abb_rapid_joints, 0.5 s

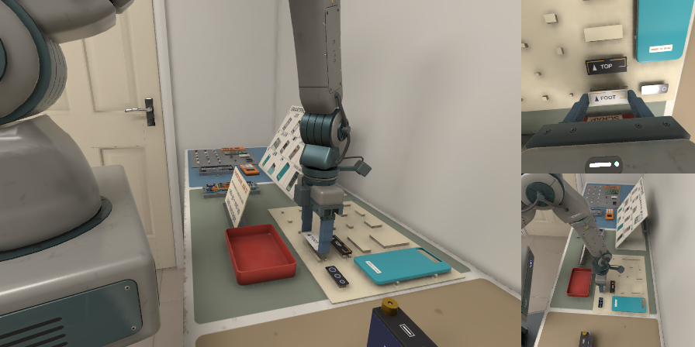R joints 3 46 8 118 -19 17 35, 494 28 38, 0 0 -100, -26 -97 0, 71. Torso joints 600. Base. Camera 148 -350 323, 48 83 -29, 87 -49 1
MoveAbsJ [3.0,46.3,7.9,117.6,-18.8,17.2,35.5], vmax, fine, tool0;
g_MoveTo 70.6;
Set_torso [599.7];
Set_base [0.0,0.0,0.0];

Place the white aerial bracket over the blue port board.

MoveAbsJ [-7.4,39.5,10.5,116.8,-15.2,25.0,44.4], vmax, fine, tool0;
g_MoveTo 68.6;
Set_base [0.1,0.0,0.0];
